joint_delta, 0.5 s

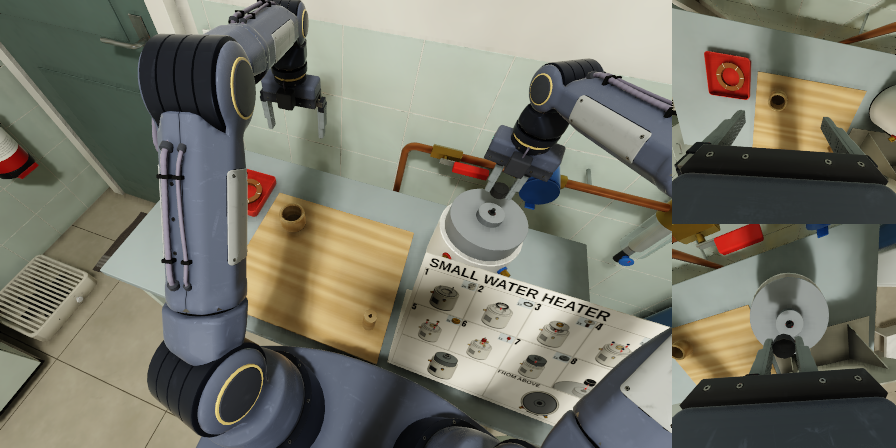R joints 1 42 25 73 -36 78 42, 554 -138 307, 0 0 -100, -21 -98 0, 30. L joints -8 41 -26 61 -3 77 -7, 582 315 312, 0 0 -100, 7 -100 0, 110. Torso joints 589. Base. Head 20 56. Camera 41 24 811, 53 19 -83, 34 -94 0

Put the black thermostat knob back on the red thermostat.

R528516506510483475492488 L500500500501500499500500 B500500500 E499500
